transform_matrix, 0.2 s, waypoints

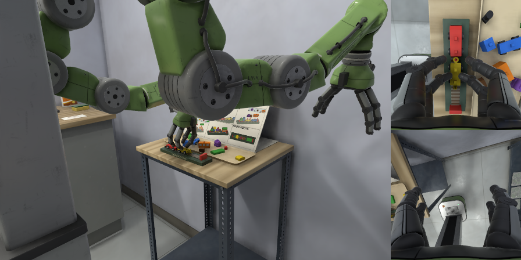R 591 -289 205, 14 9 -99, -19 -97 -12, 126, tips 18 -74 147, 18 74 147, -18 74 147, -18 -74 147. L 467 244 46, 0 27 -96, 100 -1 0, 34, tips 18 25 147, 18 -25 147, -18 -14 144, -18 13 144. Base. Camera -179 -492 389, 67 68 -28, 70 -71 -4
right matrix: 0.972 -0.192 0.137 0.591 -0.205 -0.974 0.091 -0.289 0.116 -0.117 -0.986 0.205; gripper: 0.126; thumb: 0.018 -0.074 0.147; index: 0.018 0.074 0.147; middle: -0.018 0.074 0.147; ring: -0.018 -0.074 0.147
left matrix: 0.008 1.000 -0.001 0.467 0.962 -0.008 0.273 0.244 0.273 -0.003 -0.962 0.046; gripper: 0.034; thumb: 0.018 0.025 0.147; index: 0.018 -0.025 0.147; middle: -0.018 -0.014 0.144; ring: -0.018 0.013 0.144
base: 0.000 0.000 0.000

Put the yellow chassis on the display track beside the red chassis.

right matrix: 0.972 -0.192 0.136 0.592 -0.205 -0.974 0.091 -0.288 0.115 -0.116 -0.986 0.205
left matrix: 0.008 1.000 -0.004 0.466 0.962 -0.007 0.274 0.244 0.274 -0.006 -0.962 0.043; middle: -0.018 -0.001 0.138; ring: -0.018 0.002 0.139
